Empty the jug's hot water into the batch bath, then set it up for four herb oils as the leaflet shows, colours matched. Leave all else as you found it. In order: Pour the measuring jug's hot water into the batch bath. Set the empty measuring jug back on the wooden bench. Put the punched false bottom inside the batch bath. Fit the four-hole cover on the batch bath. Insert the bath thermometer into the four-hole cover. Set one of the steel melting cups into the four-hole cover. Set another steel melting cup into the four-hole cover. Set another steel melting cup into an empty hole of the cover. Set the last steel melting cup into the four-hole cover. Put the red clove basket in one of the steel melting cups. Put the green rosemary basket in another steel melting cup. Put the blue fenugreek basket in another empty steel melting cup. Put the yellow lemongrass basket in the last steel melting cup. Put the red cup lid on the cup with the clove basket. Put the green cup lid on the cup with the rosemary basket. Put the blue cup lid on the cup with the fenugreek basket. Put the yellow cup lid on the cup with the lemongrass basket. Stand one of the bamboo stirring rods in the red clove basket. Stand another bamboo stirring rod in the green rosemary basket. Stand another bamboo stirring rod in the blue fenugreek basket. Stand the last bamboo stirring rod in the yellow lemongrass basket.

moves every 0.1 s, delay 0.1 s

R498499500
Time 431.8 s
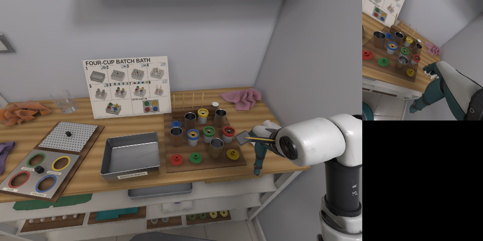C545 R558608323500600500512500599096t515488623i521606624m504606625r487607622l472604602e592617260 E507544

R495499502502500503500
R490500506504501508500
R486500509505501512500
R484499510506501514500
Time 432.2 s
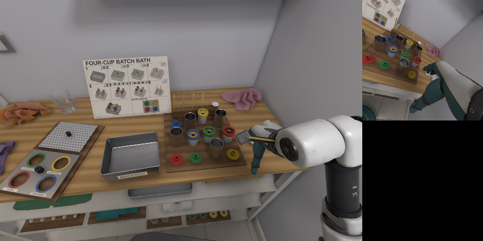C545 R556608325493600504513497599096t515488623i521606624m504606625r487607622l472604602e592618259 E507544

R483498510506502516500
R482498510506502517500
R481496510506502519500
R480495509506503521500
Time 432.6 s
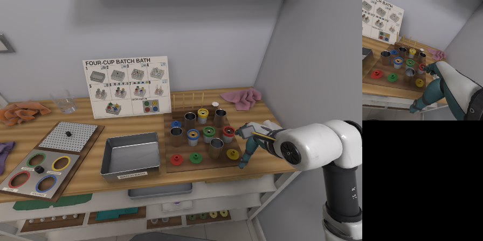C545 R549607329472595512516493599096t515488623i521606624m504606625r487607622l472604602e593619255 E507544

R481492508505504523500
R481490508505504526500
R482487508504505529500
R484486508504506531500
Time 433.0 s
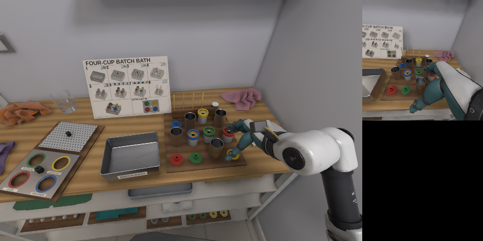C545 R541604333444580520523492597096t515488623i521606624m504606625r487607622l472604602e594619250 E507544

R487482507503506533500
R490479507502507536500
R496476508501508538500
R502476508500509539500
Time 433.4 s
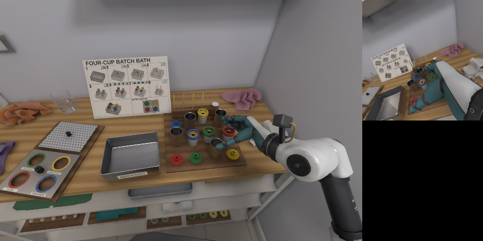C545 R535596336416547528533502594096t515488623i521606624m504606625r487607622l472604602e596620243 E507544

R510475508500510541500
R517475508499511543500
R526476508499511543500
R533478508499512543500
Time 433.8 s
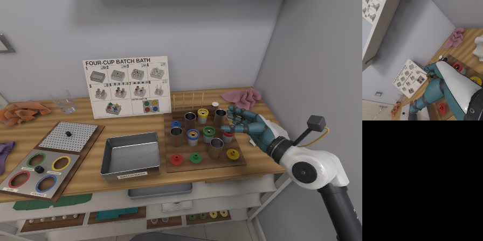C545 R540585340408497540538524589096t515488623i521606624m504606625r487607622l472604602e598620235 E507544

R540482508499513542500
R544486506499513541500
R548490504500513540500
R551494502500513539500
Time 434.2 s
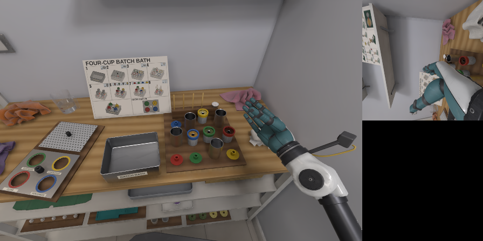C545 R558577343431451554533546583096t515488623i521606624m504606625r487607622l472604602e600618228 E507544

R551498500501513536500e494503485
R549502498501513531500e498500487
R548506497502513529500e505494488
R548508494502513528500e509490488
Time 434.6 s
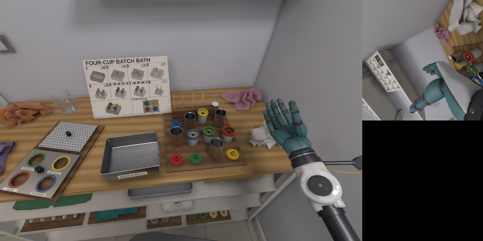C545 R580576343470428563522559578096t515488623i521606624m504606625r487607622l472604602e599618222 E507544

R548509492503513527500
R547512490503513526500
R545514488504514524500
R542515486504513521500
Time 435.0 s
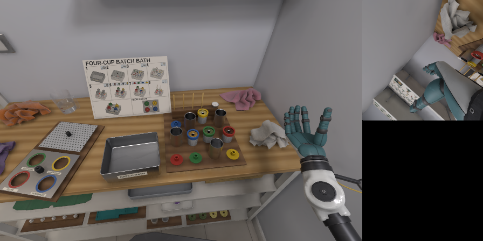C545 R601581340509422561514562577096t515488623i521606624m504606625r487607622l472604602e602615217 E507544

R539515485504513519500
R537515484505513518500
R531514485504511516500
R519508491502507510500
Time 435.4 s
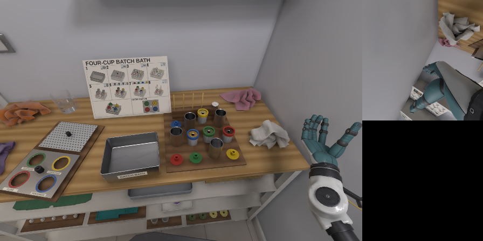C545 R618587333539424552511560579096t515488623i521606624m504606625r487607622l472604602e603614214 E507544

R506502497
R499499500
hold
hold
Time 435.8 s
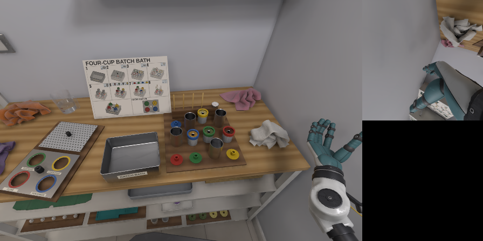C545 R621589331546426550511560579096t515488623i521606624m504606625r487607622l472604602e603613213 E507544

hold
R498498501
R497497502
hold
hold
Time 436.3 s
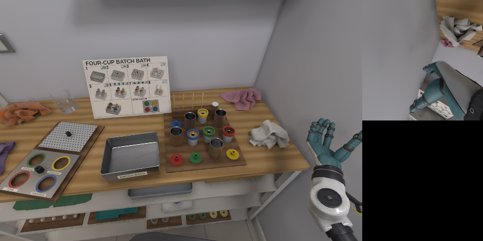C545 R621589332546426550511560579096t515488623i521606624m504606625r487607622l472604602e602614213 E507544

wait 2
Rt500497499i500504498m500502499
Rt500489495i500511494m500508495r500505498l500502499
Rt500482490i500518489m500515491r500513492l499507495
Rt499480487i500522484m500516489r500516489l498515488
Rt500486488m500516488r500516488l498517485
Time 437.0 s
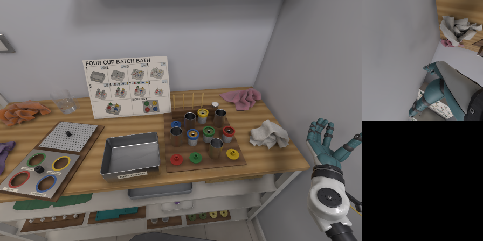C545 R621589332546426550511560579096t515478619i521612621m504614621r487612619l472606601e602614213 E507544

Rt503492492i500509490m500511491l499512488
Rt502497495r500508493
Rt499499498r500505496l499504495
Rt498500499l499503496
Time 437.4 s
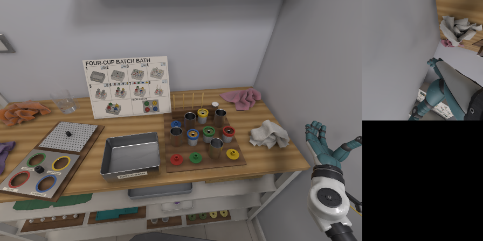C545 R621589332546426550511560579096t517464607i521629607m504630609r487628607l471621589e602614213 E507544

B501504503
Rl499503496 B502511508
Rl499503496 B503520514
R495497502 B505528521
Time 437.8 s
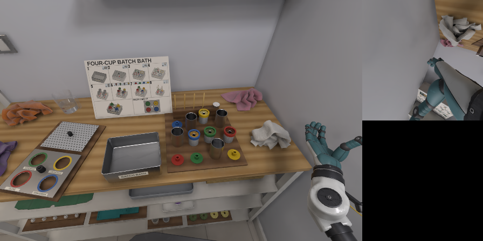C545 R620589332546427550511560579096t515464606i521630607m504631608r487631605l470622587e601614214 E507544

B506536526
B507543532
B508549536
B509555540
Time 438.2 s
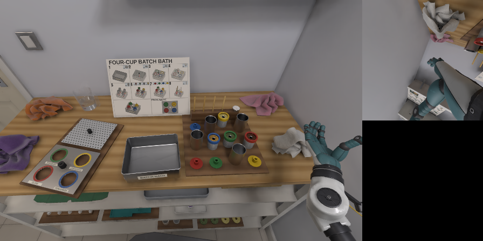C545 R620588332545426550511560579096t515464606i521630607m504631608r487631605l470623586e601615213 E507544

B509560544
B509564547
B510567549
B510570551
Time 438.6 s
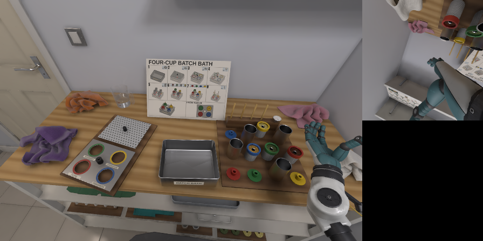C545 R620589332546426550511560579096t515464606i521630607m504631608r487631605l470623586e601614213 E507544

B510572553
B510573554
B511572553
B510571552
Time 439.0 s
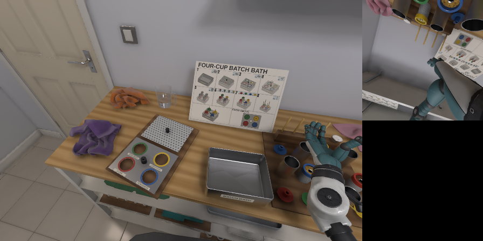C545 R621589332546426550511560579096t515464606i521630607m504631608r487631605l470623586e602614213 E507544

B510568550
B509566548
B509560544
B508555541
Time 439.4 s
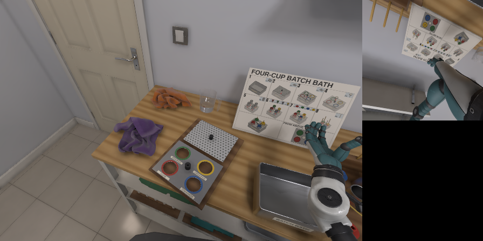C545 R621589332546426550511561579096t515464606i521630607m504631608r487631605l470623586e603614212 E507544

B508550537
B507543532
B506536526
B505528520
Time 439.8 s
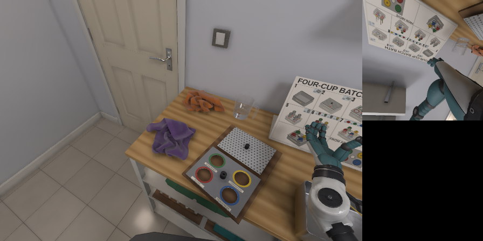C545 R622588332546426550511561579096t515464606i521630607m504631608r487631605l470623586e602614214 E507544

B504521515
B502512509
hold
hold
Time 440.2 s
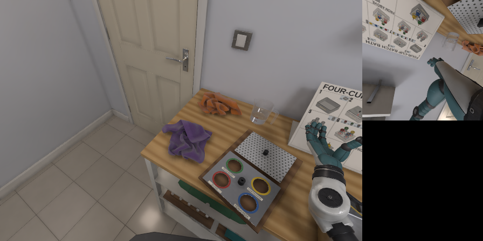C545 R622588332546426550511561579096t515464606i521630607m504631608r487631605l470623585e604613212 E507544

hold
hold
hold
hold
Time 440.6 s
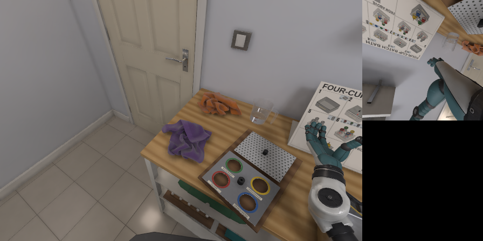C545 R621589332546427550511561579096t515464606i521630607m504631608r487631605l470624585e602614213 E507544

hold
hold
hold
E496500
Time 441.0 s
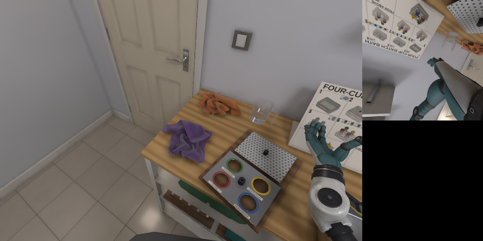C545 R621588332546426550511560579096t515464606i521630607m504631608r487631605l470624585e602614213 E507544

E477500
E446500
E411501
E385501
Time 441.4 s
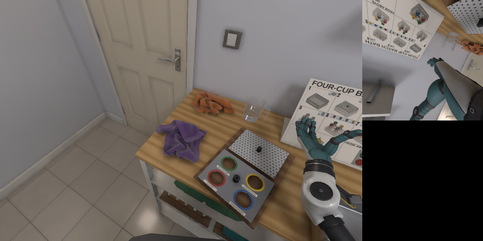C545 R612588341541426554504560580096t515464606i521630607m504631608r487631605l470624585e603614221 E502544

E374501
E382501
E408501
E444500
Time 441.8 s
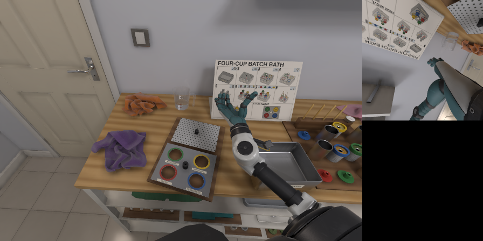C545 R548588379511426567466560572096t515464606i521630607m504631608r487631605l470624585e596614269 E474545

hold
hold
hold
hold
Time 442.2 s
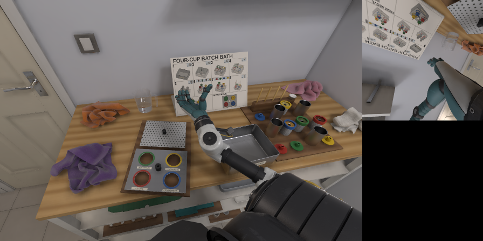C545 R518588385498426568453560564096t515464606i521630607m504631608r487631605l470624585e587614286 E463545

hold
hold
R496499501498501505500t500504505i500493506m500492506r500492506l502493507
R492501503496502511500t500512510i500488510m500488510r500487510l502490511
R488502505494504517500i500488510m500488510r500487510l502495506
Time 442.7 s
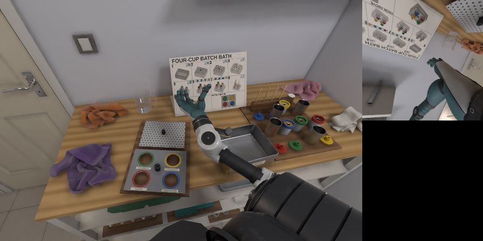C545 R518589385501428569451560564096t515466608i521627610m504627611r487627608l471620589e586615286 E463545

R485503507493505521500t500509507i500494504m500495504r500495504l500496503
R482503510492505524500t500503503r500497502
R480504512492505525500t500500499i500496501m500498500
R479505513491506526500t500494496i500498502m500498502
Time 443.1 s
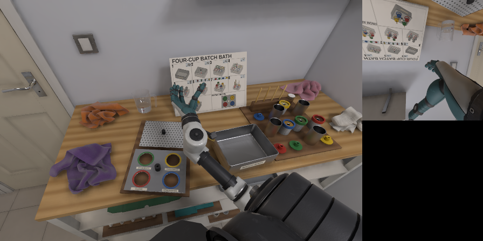C545 R513591389526438574439549562096t515477617i521618616m504619618r487618615l472612597e566628282 E463545

R479504513490506526500t500500499
R479504513490506527500t500504502i500501499m500499500
R478504514491506527500t500514506i500495501m500496500
R478504515491507527500t500502502i501500500m500499500
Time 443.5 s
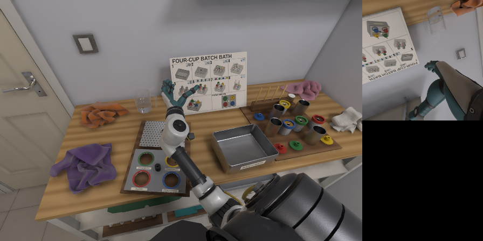C545 R507594394550462578429533562096t515477617i521616618m504616619r487617615l472611598e540633282 E463545

R477504516490507527500t500503501i500497502m500498501
R477504516490507527500t500494497i500502499m500502500
R477504516491507527500t500497499i500501500
R478504516491507527500t500497499
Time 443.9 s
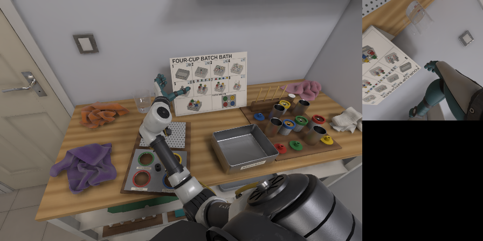C545 R499597401566494575427515566096t515479618i521614619m504615620r487617615l472611598e521630288 E463545

R478504516491507527500i500501500
R479504516491506526500
R478504517491506527500
R479505517491507527500
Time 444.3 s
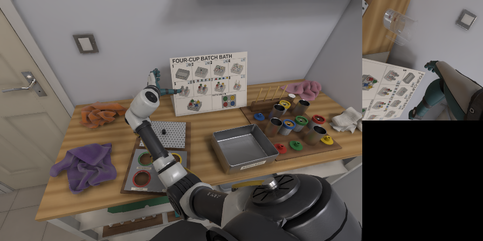C545 R490601407569527567431498572096t515478618i521616618m504616619r487617615l472611598e509622297 E463545

R479504517491507527500
R480505516491507527500
R481505516491506526500
R481506516491506526500
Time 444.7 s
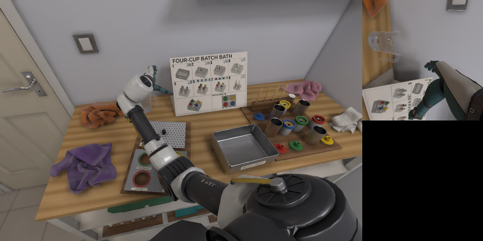C545 R482605414559559555442484580096t515478618i521616618m504616619r487617615l472611598e503613306 E463545

R482506515491506527500
R483506515491507527500
R484506515490507527500
R484507514490507527500
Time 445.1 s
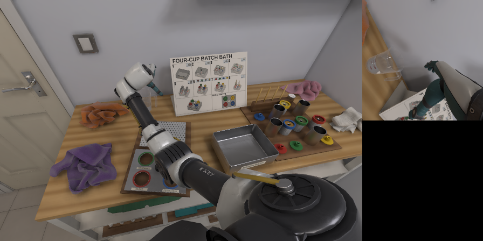C545 R474609420538583541457476587096t515478618i521616618m504616619r487617615l472611598e501605314 E463545

R485507513491506527500
R486508512491506527500
R487508511491507527500
R488508510490507527500
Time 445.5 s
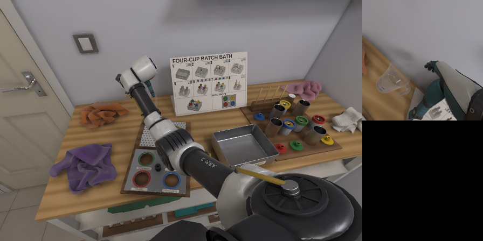C545 R467614425508596527474476594096t515478618i521616618m504616619r487617615l472611598e501598320 E463545

R489509509490507526500
R491509508490506525500
R493509506490506524500
R495508504491506522500
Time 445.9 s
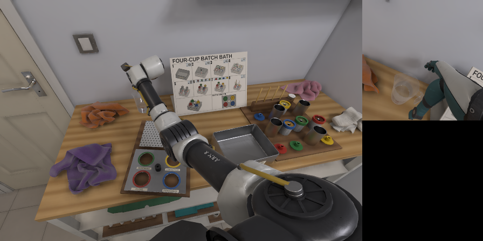C545 R461619429472595512492485599096t515478618i521616618m504616619r487617615l472611598e505594325 E463545

R495507503492505520500
R496507502493505518500
R497505501494504515500
R498505499495503512500
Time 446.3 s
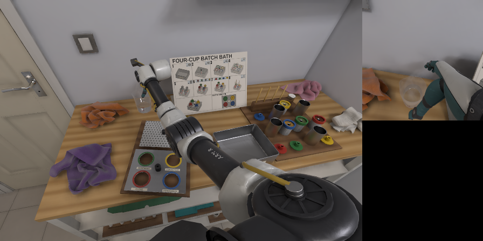C545 R459622430452587506501494600096t515478618i521616618m504616619r487617615l472611598e507593327 E463545

R499503499496503510500
R500502499497502507500
R499500499498501505500
hold
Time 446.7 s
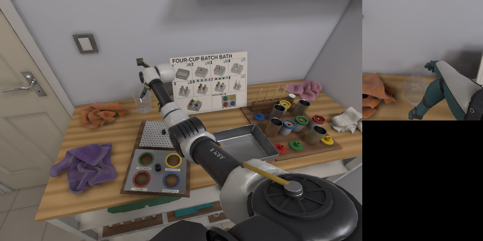C545 R458623430442581503505500600096t515478618i521616618m504616619r487617615l472611598e510594327 E463545

hold
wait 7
R501498497
hold
R502498497
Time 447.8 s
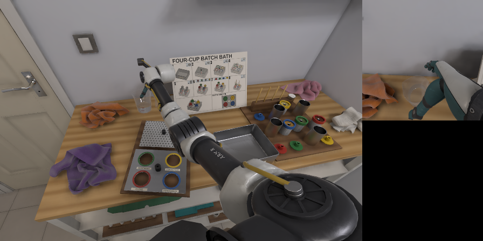C545 R458623430441580503505500600096t515478618i521616618m504616619r487617615l472611598e510594327 E463545

hold
hold
hold
R496506498500503500500
R492515498500506500500
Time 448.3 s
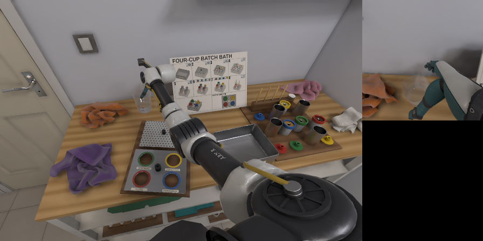C545 R458623430441580503505500600096t515478618i521616618m504616619r487617615l472611598e511595327 E463545

R488522498
R488523499
R489521500
R490519500
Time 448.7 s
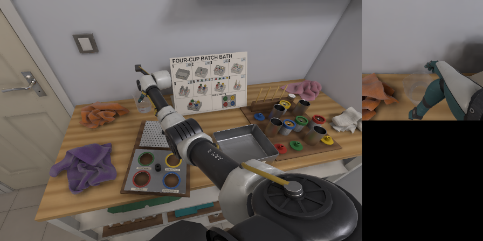C545 R455631430441580506510500600096t515478618i521616618m504616619r487617615l472611598e507594326 E463545

R494511499500501500500
R498503498
hold
Rt500505503i500494504m500494504r500495504l500492505
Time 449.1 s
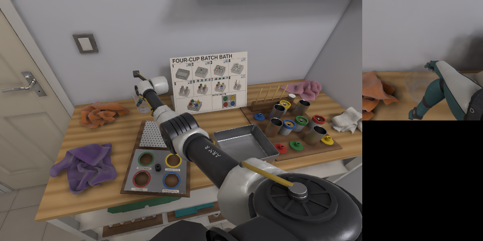C545 R452637431441580506510500599096t515478618i521616618m504616619r487617615l472611598e504590327 E463545

Rt500512506i500488506m500488506r500489506l500485509
Ri500488506m500488505r500488506
Rt500512504i500487504m500488503r500487503l500489505
Rt501498499i500502499m500490501r500489501l500495502
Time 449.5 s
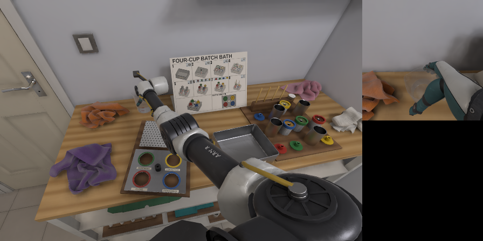C545 R452637431441580506511500599096t515485622i521607623m504607624r487608621l473597606e504590327 E463545

Rm500487500r500488500l500496502
Rm500488500r500488500
Rt500505501i500499500m500501500r500502500l499509496
Rt500518504i500492502m500500501
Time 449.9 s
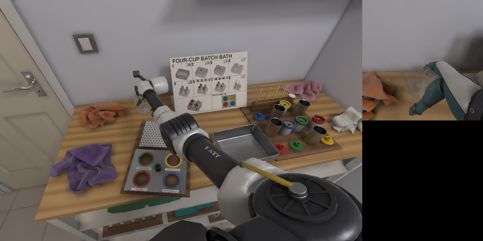C545 R452637431441580506511500599096t515483621i521608623m504594625r488593622l473590609e504590327 E463545

Rt500531505i499486504m500498500
Rt500527504i499487504m500492500r500501500
Rt501527503i499479504m500478498r500496500l500499501
Rt501528502i499476504l501492504
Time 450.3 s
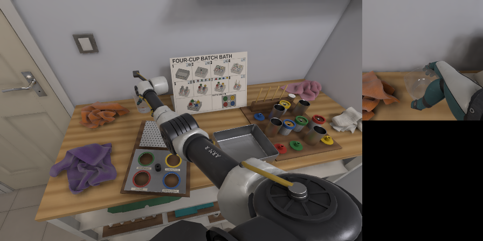C545 R452637431441580506511500599089t515497624i521605624m504597626r487599622l472599605e504590327 E463545

Rr500496500
Rt501531502m501481497r500496500
hold
Rt500515502i500490502m501490499r500499500l499500500
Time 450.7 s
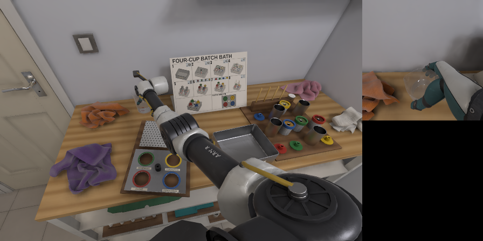C545 R452637431441580506511500599088t515495624i521601625m503594626r488594622l473591608e504590327 E463545

Rt500499500i500501500m500500501r500501500l500502499
Rt500498500i500502500m500502500r500504500l500504499
Rt500497500i500503500m500504500r500506500l500505498
Rt500493499i500507498m500512499r500513500l500511495
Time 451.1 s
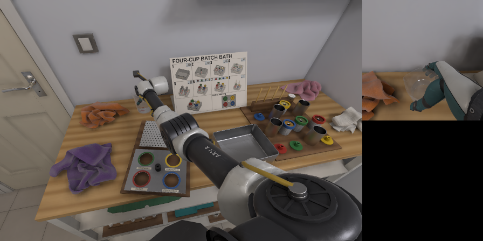C545 R452637431441580506511500599093t516491623i521604624m504596626r487594622l472593608e504590327 E463545

Rt500493498i500507497m500513498r500512499l500511494
Rm500509498l500509495
Rt499500500
R500496498t499503501i500498501l499504498
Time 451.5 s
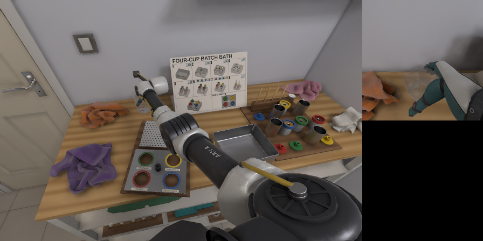C545 R452637431441580506511500599096t516481621i521611622m504608625r487608621l473602604e504590327 E463545

R500495498t499504501i500496502l499506497
R500494498t500505502i500487504m500488501r500488501l499490505
Rt500502501i500487503l500491505
Rt501500500i500493502r500487500l500490505
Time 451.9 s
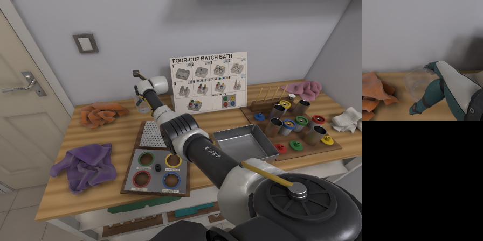C545 R452636431441580506511500599096t515485622i521607623m504606624r487606621l472603603e504590327 E463545

Ri500506498m500488500r500489500l500496502
Rt500514504i500492502m500498500r500497500l500499500
Rt499526505i499483502m501497500l500501500
Rt500536505i499477503m501496500r500501500
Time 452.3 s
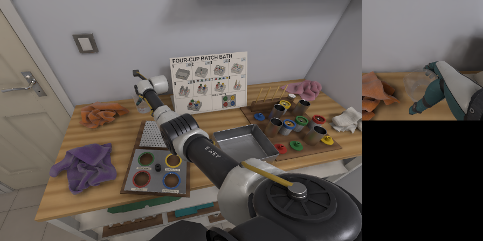C545 R452636431441580506511501599096t516486622i521604624m503594625r487592622l472592608e504590327 E463545

Rt500532504i499483502m501492500r500494500
Rt501532503i500479501m500486499r501493500l500497501
Rt500530503r501492500
hold
